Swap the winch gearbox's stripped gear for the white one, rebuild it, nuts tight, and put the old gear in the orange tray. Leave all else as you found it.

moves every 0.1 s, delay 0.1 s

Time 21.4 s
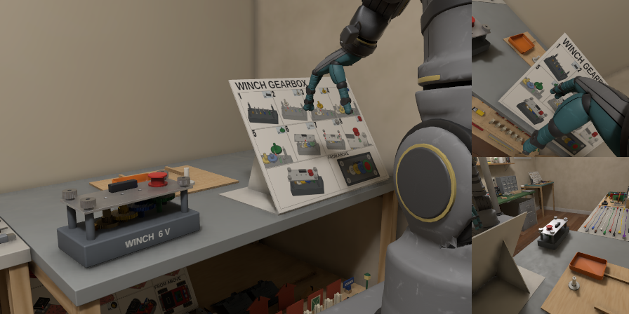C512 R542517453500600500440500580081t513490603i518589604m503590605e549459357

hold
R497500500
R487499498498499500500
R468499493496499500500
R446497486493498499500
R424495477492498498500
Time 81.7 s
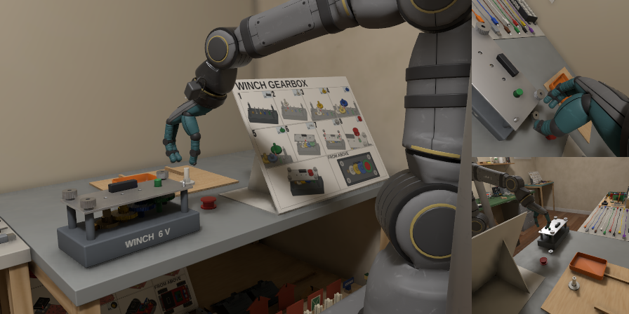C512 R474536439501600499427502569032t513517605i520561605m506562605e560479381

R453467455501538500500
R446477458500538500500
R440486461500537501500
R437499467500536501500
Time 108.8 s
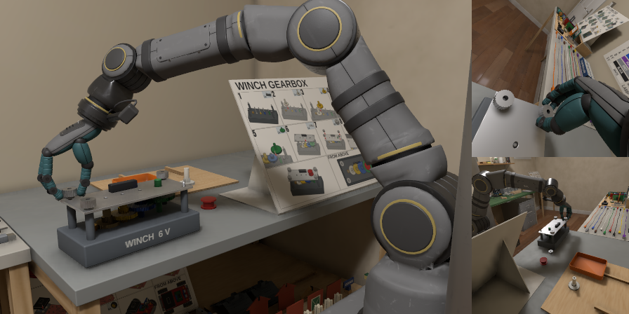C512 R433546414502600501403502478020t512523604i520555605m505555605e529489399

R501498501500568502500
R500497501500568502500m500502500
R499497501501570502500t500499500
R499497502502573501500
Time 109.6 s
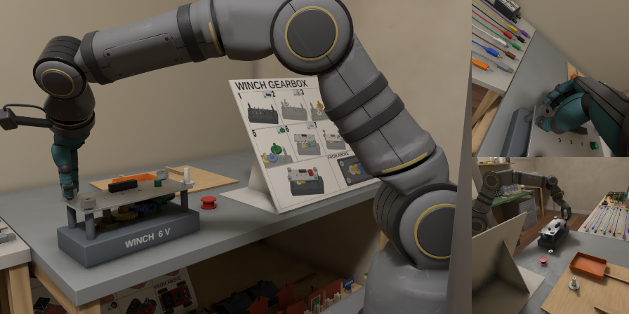C512 R433546414500600498486502599019t513523605i520555605m505555606e517493378

R501500500502525500500t500499500i500496500m500499500
Rt500502499i499500500m500498499
R501500500t501508498i499498499m500495498
Rt502513496i499496498m500493497
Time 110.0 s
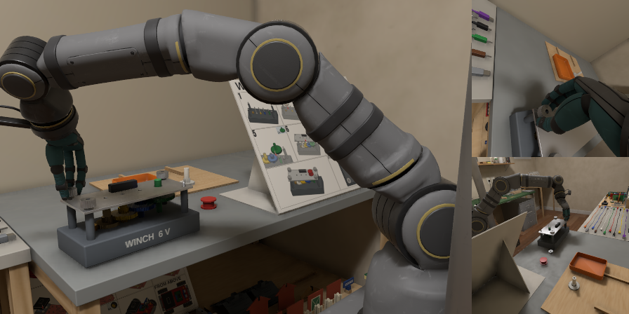C512 R433546414500600500507500600017t512524604i520554605m505554606e512497377

R501499500i500495498
R501499500500491500500
R501499500500479500500i499495499
R501499501499460500500
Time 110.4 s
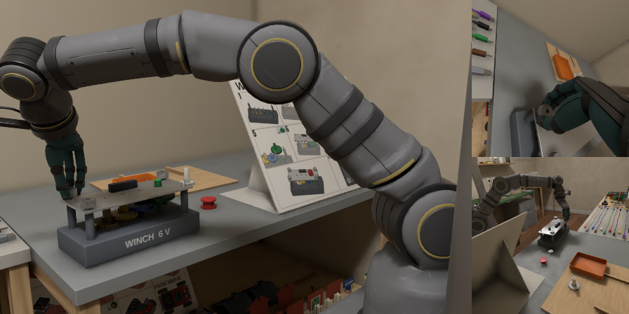C512 R433546414500600500500500600016t513525604i520554605m506553605e514495377

R500499501499443500500
R500499500500432500500
R501499500500427500500t500511497i499494498
R501499499500427501500t500513496m499493497
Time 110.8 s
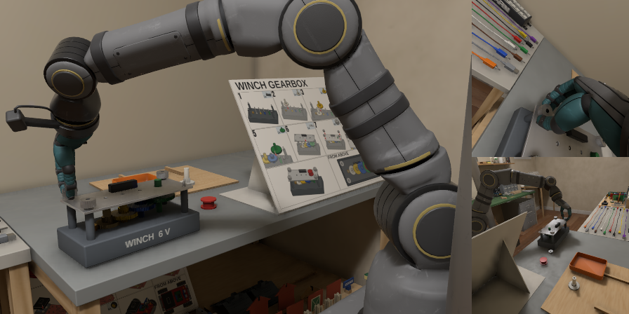C512 R433546414501600499438501578016t513525604i520554605m506553605e527486381

R501499500500430501500t500514496i499492498m499492497
R500499500500431501500t501514496
R500499500500431501500m500491496
R500499500499428502500i499491497
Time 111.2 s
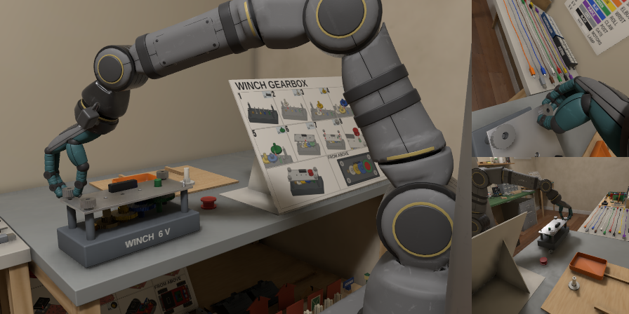C512 R433546414502600501401502513015t513526604i520554605m505554605e532485390

R500499500498426502500
R500498500498429502500
R500498500498440501500
R500499500498466501500t501509498i499496499m500496499
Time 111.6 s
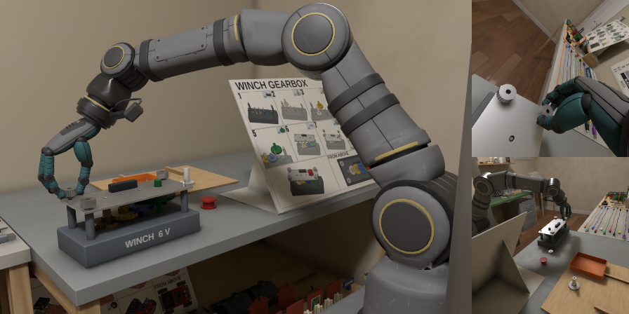C512 R433546414500600501420501441015t513525604i520553605m505552605e525494405

R501499500498506500500t500501500i499500500m500501500
R501499499499541500500t499500500i500501500m500502500
R501499500499564500500t499500499i500502500m500502500
R501500500500572500500t500499499i500503500m500502500
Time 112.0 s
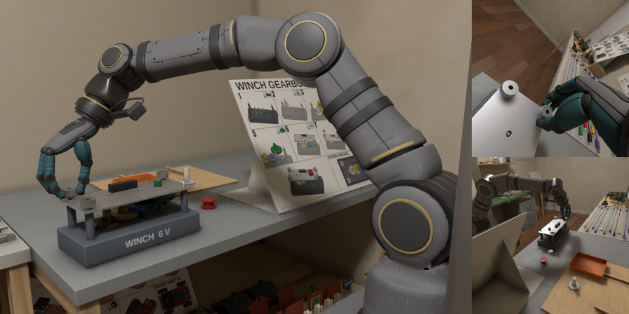C512 R433546414501600501408501460019t512523605i520554605m505554605e528490401

R501499501500572501500t501499499i500503500m500503500
R501498501500570501500t501497500m500504500
R501497501500568502500t500498500
R500497501501569502500t500499500i500501500m500501500
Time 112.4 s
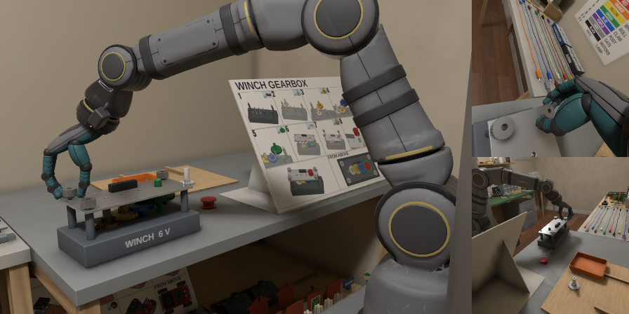C512 R433546413502600499404502526024t512521604i520557605m505558605e532485390

R499497502501571501500t500499500
R499497502502575501500t500501500i500501500m501498500
R499497503503577501500t500504500m501495500
R500497502503574500500i500501500
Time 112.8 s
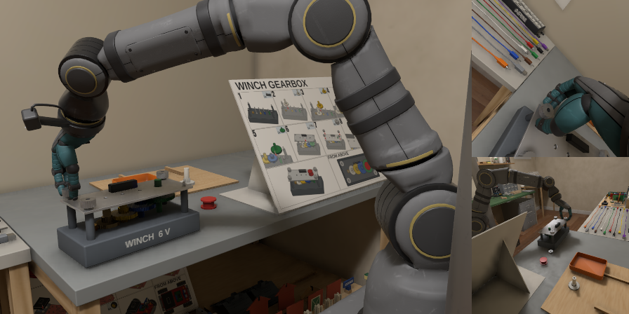C512 R433546414501600498459503591023t512522604i520558605m506557605e523488380

R500498501503546500500m500495500
R501499500502511500500t500498500
R501499500501473500500t501504499i500498500m499498499
R501500500500447500500t501510497i500495499m499495497
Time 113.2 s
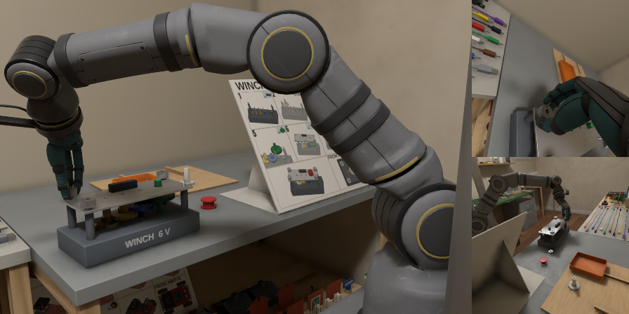C512 R433546414500600499486501599021t512523604i520558605m506554606e517493378

R501499500500432500500t502515496i499493499m499493497
R501499500500427501500
R501499500500428501500t500513496i499496499m500492497
R501499501500430501500i500495499
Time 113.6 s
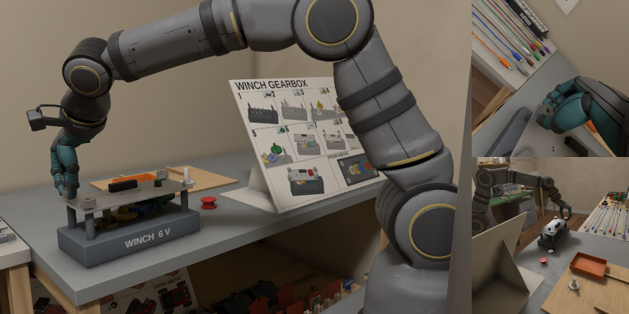C512 R433546414501600499428502570015t514527603i519555605m504554605e527486382

R500499501501431501500t499511497
R500499501500430502500
R499499501500428502500
R499499500499426502500
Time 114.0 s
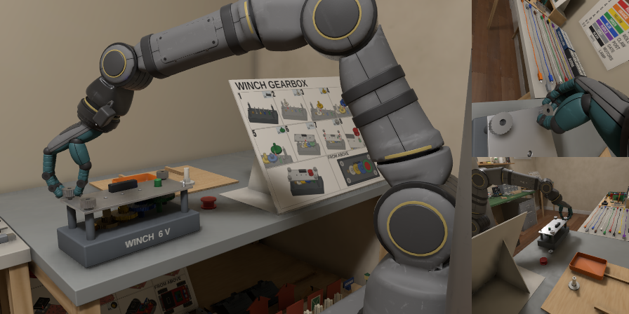C512 R433546414502600501400502491015t513526604i520554605m504554605e531486394

R500498500498430502500
R500499500498441501500t499513496
R500499500499470501500t500507498i500499500m500497499
R500499500499510500500t500501500i500501500m500501500
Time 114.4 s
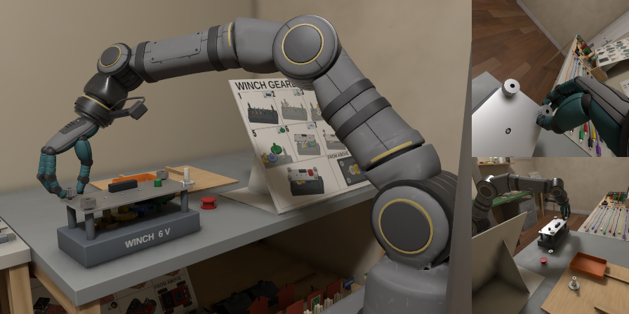C512 R433546414500600500424500435015t513525604i520553605m505553605e525494405

R501499499500544500500t500500499i500501500m500502500
R501500500500565499500t500500499i500502500m500502500
R502500500500572500500t500499500i500503500m500503500
R502500501500572500500t501499500i500503500m500503500
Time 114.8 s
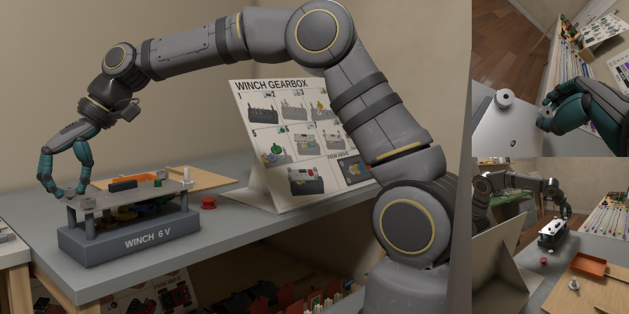C512 R433546413502600500402502481020t513523604i520555605m505555605e531487397

R501498501500569501500
R500498501501568501500t500499500
R500497501501569501500
R500497502502572501500
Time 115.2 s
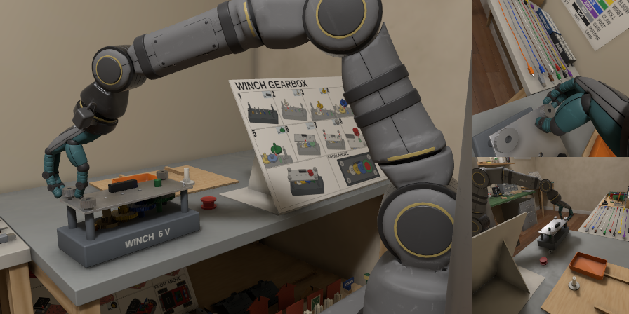C512 R433546413502600498415503553024t513522604i520557605m505558605e531484385

R499496503503575501500t500502500i500499500m501501500
R499496503504577500500t500504500i500497500
R500497502504574500500
R501498500503554500500t499503500i500497500
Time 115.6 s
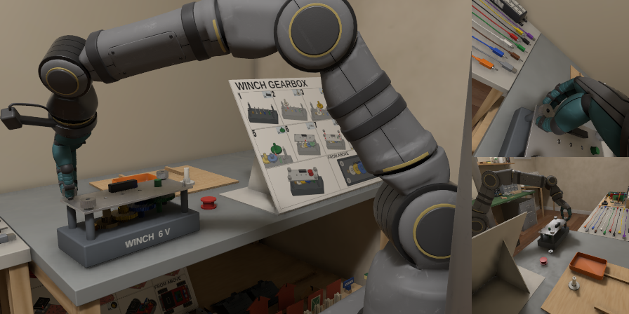C512 R433546414501600497470503595021t513524604i520556605m505559605e522489380

R501498500503532500500t500498500i500497500
Rt500499500i500501500
Rt501504499i499499500m500498500
Rt501507498i499498499m500497499
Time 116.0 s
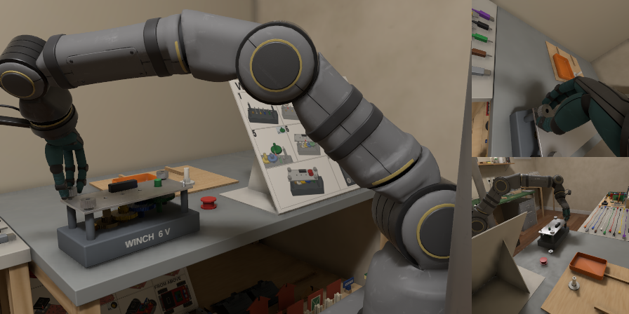C512 R433546414500600499507501600021t513523604i520555605m506559605e512497377

hold
R501499501500494500500t500505499i500497499m500498499
R501499502500483500500t500505499
R501499502500466500500
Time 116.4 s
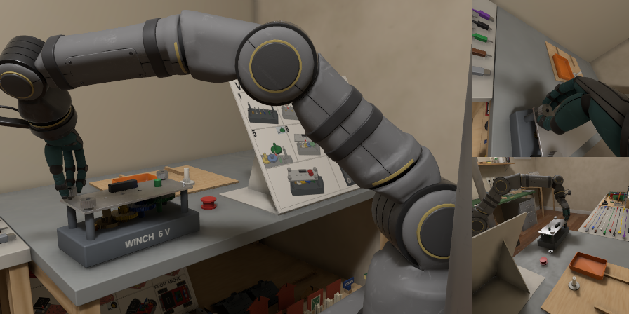C512 R433546414500600500502500600018t513526604i520555605m506556604e513496377

R501499502500448500500t500507499i499496500m500498500
R501499501500435500500t500508498i499496499
R502499501499427501500t500510497i499496499m500497499
R502500501499426501500t500512497i500495499m500497499
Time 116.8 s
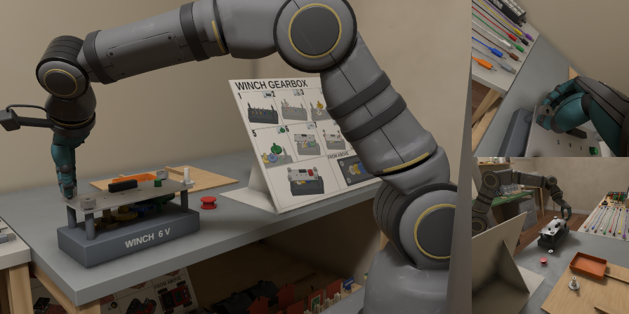C512 R433546413501600499443502582016t514526604i520554605m505555604e526487381

R502499501500428501500t500513496i499494498m500496498
R501499502501431502500i499493498m500495498
R500499502500431502500t499511496
R499499502500429502500
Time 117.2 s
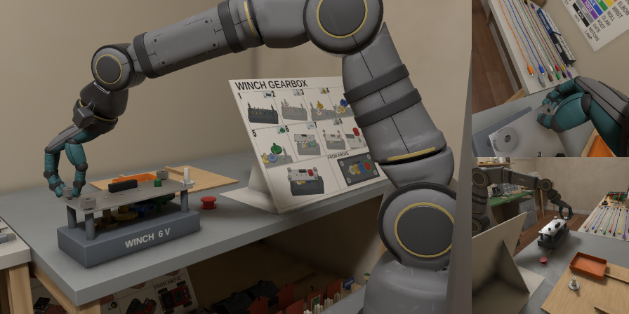C512 R433546413502600500404502527015t514528604i520555605m506556604e532484387

R499499502499426502500
R499498502498427502500
R499498502498436502500
R500499502498455502500t500509497i500497499m500497499
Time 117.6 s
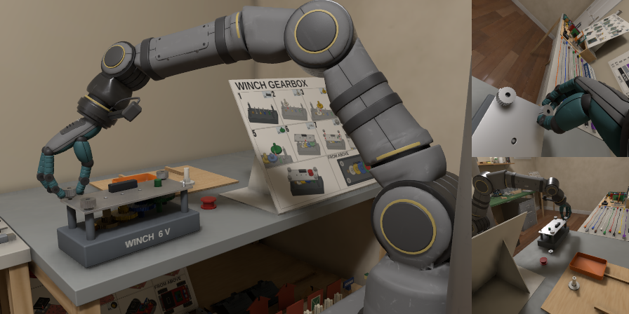C512 R433546414501600501417502444015t513526604i520553605m506555604e526493404

R499499501499494501500t500503499i500499500m500499500
R499499500499532501500t499500500i500501500m500501500
R500499500500559500500t499499500i500502500m500502500
R501499500500570500500t499499500i500502500m500503500
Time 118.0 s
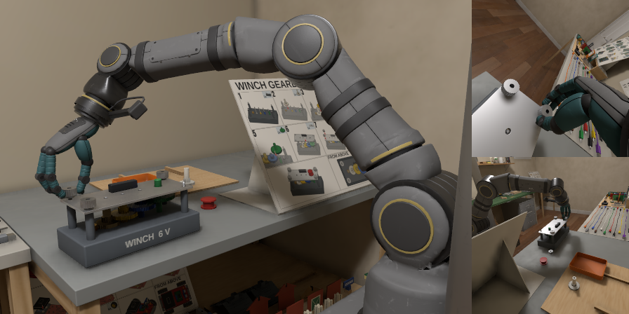C512 R433546414501600501411501455019t513523604i520554605m506556604e528491402

R501499501500572501500i500503500
R501499501500570502500m500501500
R500498500500569502500t500498500m500499500
R500497500500568502500t500497500i500501500m500500501
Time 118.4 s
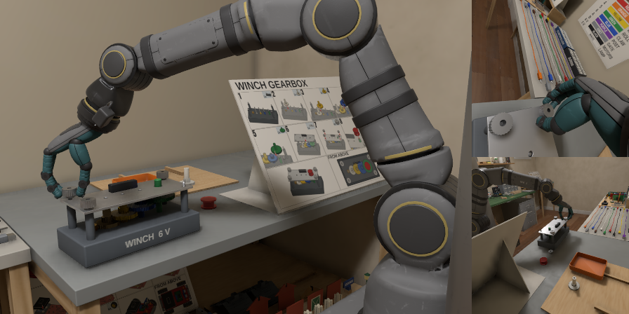C512 R433546414502600499405502530022t512523604i520557605m506558604e532484388

R499497501501570501500i500501500m500501501
R499497502502573501500t500500501m500502501
R499497502503576501500t500504500i500497500
R500497502503577500500t500505500
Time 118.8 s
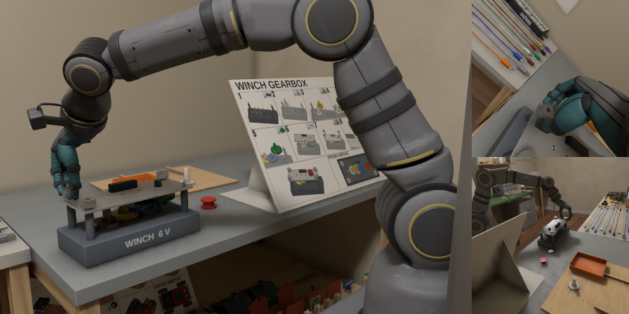C512 R433546414501600497444503583025t512521605i520558605m506559605e528486382

R500498501503563500500t500505500i500497500
R501499500502540500500t500499500i500496500
R501500499
Rt501502499i500501500
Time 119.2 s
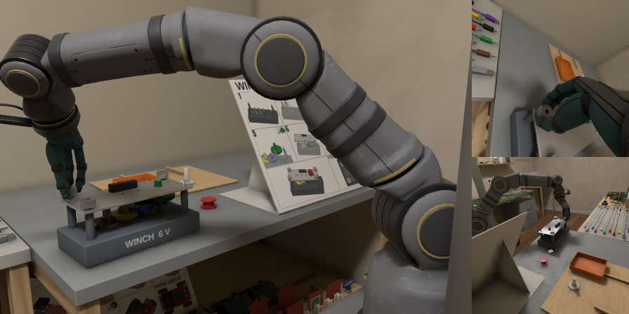C512 R433545414500600499504501600021t512523605i520554605m506560605e513496378

Rt501508498i499499499m500497499
Rt501509498i499498499m500496499
R501500501500498500500
R501499502500492500500t501506499
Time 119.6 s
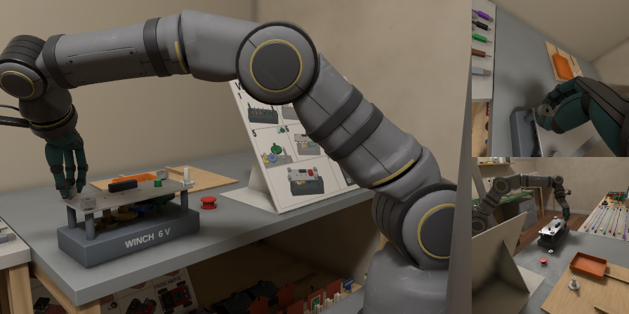C512 R433545413500600500507500600017t512526604i520555605m506556604e512497377

R501499502500483500500i499496499
R501499502500470500500t501507498i499495499
R501499501500460500500t500509498m500498500
R501499501500453500500t500511497i500494499m499498499
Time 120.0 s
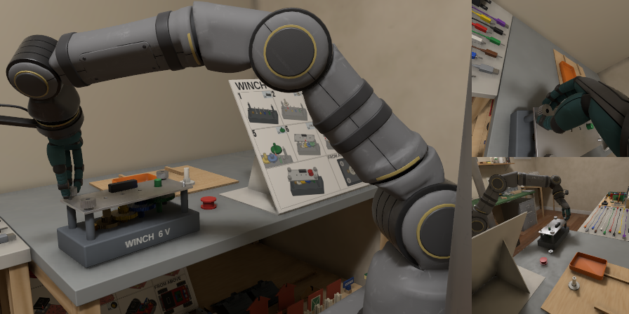C512 R433545414500600500481500598017t513526604i520554605m506556604e518492378

R501499501500450500500t500513496m499497498
R501499501500449500500t500514496i499493498m500496499
R501499502500449501500t500515495m500496499
R501499502500449501500i499492498m500495499
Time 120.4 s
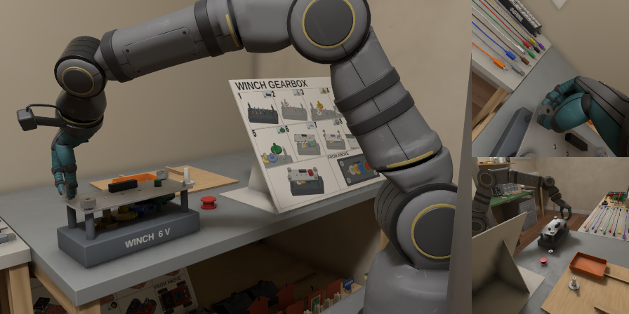C512 R433546413501600499432501574015t513527604i520554605m505555604e528485382

R501499502500449501500
R500499502500449501500
R500499502500449501500
R500498502500449501500
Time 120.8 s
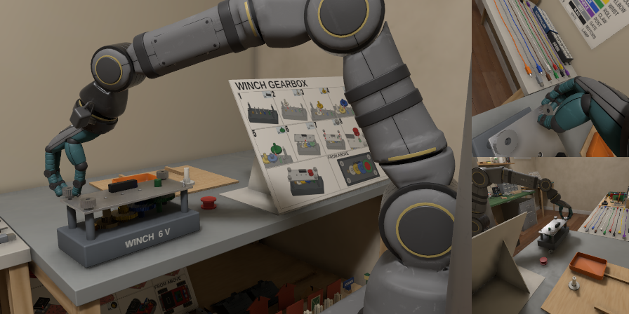C512 R433545413501600500404501527015t512527604i521554605m505556604e533484388

R499498502500449501500
R499498502499449501500
R499498501499449501500
R499498501499449501500
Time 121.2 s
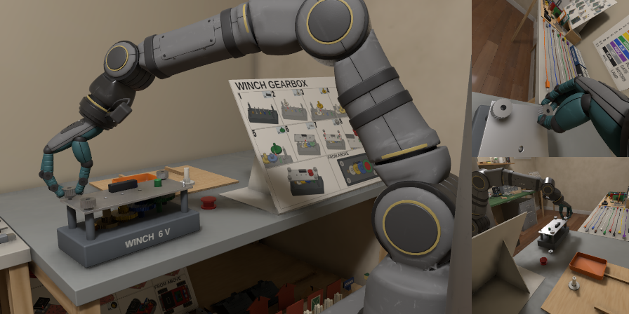C512 R433545414501600501404502472015t512527604i521553605m505555604e530488398

R499498501499450501500
R499499501499457501500
R500499501498466501500
R500498501499479501500
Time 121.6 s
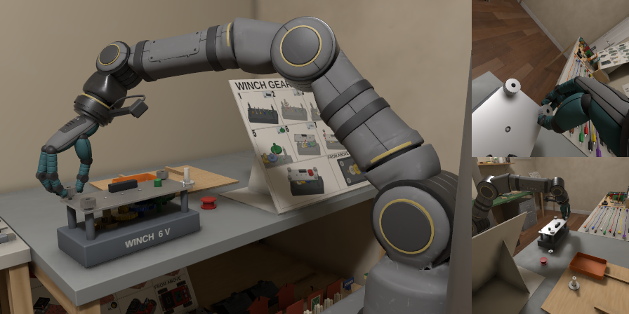C512 R433545414500600501428501430015t512527604i521553605m505555604e523497407

R500497500
R499497500
R499497500
R500497500
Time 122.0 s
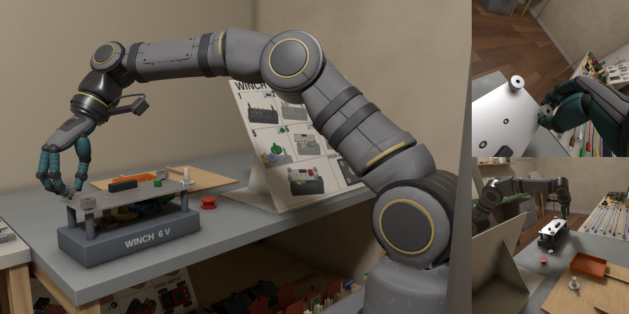C512 R433545414500600500435500424015t512527604i521553605m505555605e521499408

hold
hold
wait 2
R501496502
R503492505
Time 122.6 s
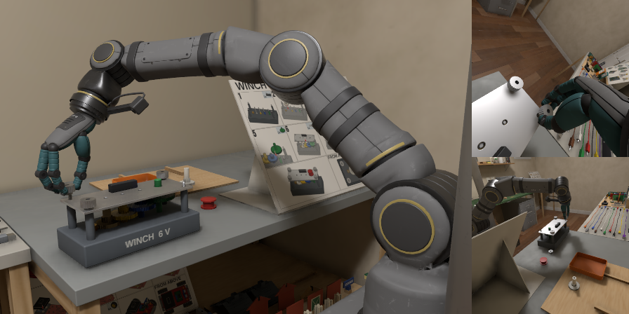C512 R433544414500600500435500424015t511527604i521553605m505556605e521499408

R507489514500502500500
R513490524500504500500
R519496537500507500500t503514495i498493497m500494497
R525504546500510500500
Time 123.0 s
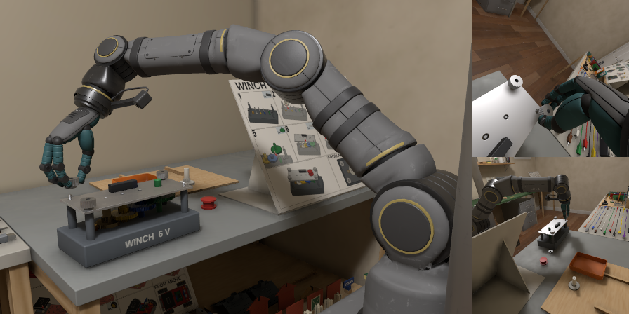C512 R434542417500600500434500425015t511527604i521553605m505556605e522499409

R528513552500512500500
R529519554500513500500
R529525553500513500500
R528530552500513499500
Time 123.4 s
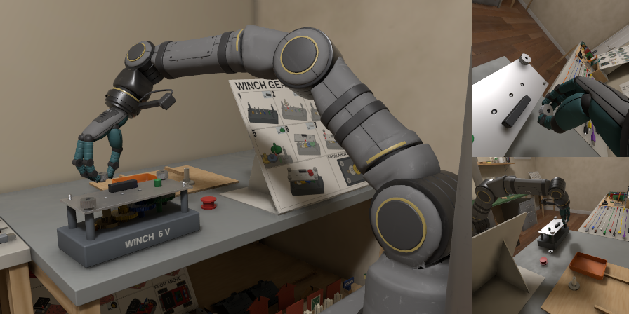C512 R443545435500600500425500434015t512527604i520554605m505556604e528498414

R527535549500513499500
R524539545500513499500
R520540537500512500500
R515539528500509500500
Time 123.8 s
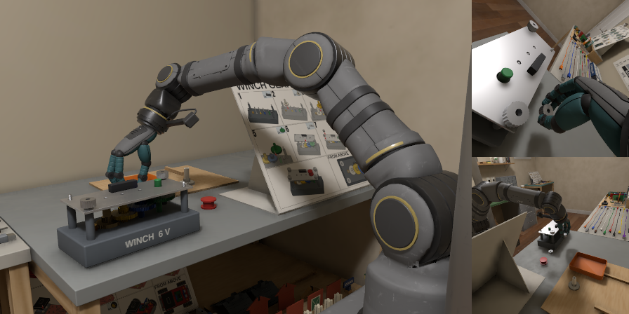C512 R451557450500600500416500446015t512527604i520554605m505556604e532500419

R510533517500506500500
R505525509t502510497i499494498m500496498
R502515504t501504499i500498499m500498499
Rt500499500i500501500m500501500
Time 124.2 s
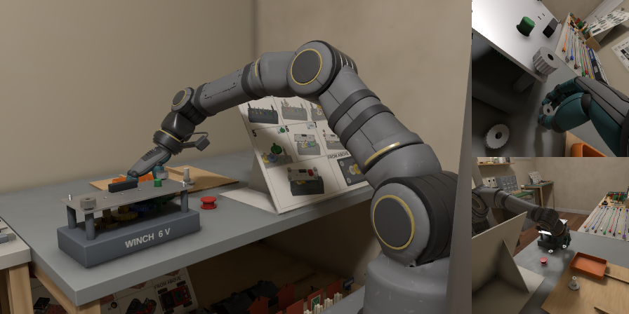C512 R454567456501600499412500452015t512527604i520554605m505556604e533502421

Rt500499500i500501500m500501500
Rt500498500i500502500m500502500
Rt500498500i500502500m500502500
Rt500493500i500505500m500505500
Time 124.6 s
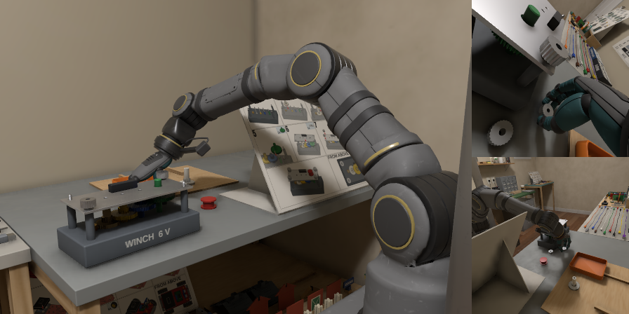C512 R454568456501600500412500452020t512525604i521557605m505558604e533502422

Rt500493500i499505500m500505501
Rm500503501
Rm500500501
hold
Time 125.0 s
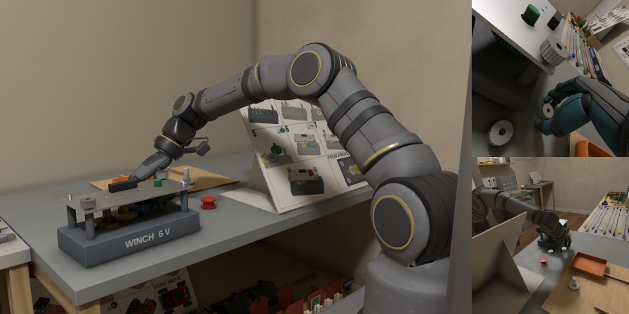C512 R454568456501600500412500452031t512518604i520561605m505562605e533502422

hold
R501494500
R501487500500501501500
R501475500500505501500t501499500
R501465500500511500500
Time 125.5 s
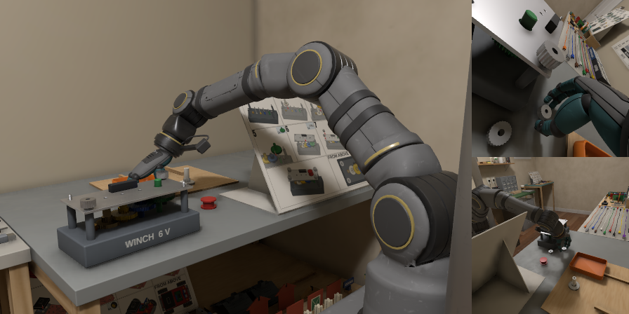C512 R454565456500600500412500453031t512518604i520561605m505561605e533501421

R501459499500523500500
R503457497500536500500
R505459494500545500500
R507460492500550500500
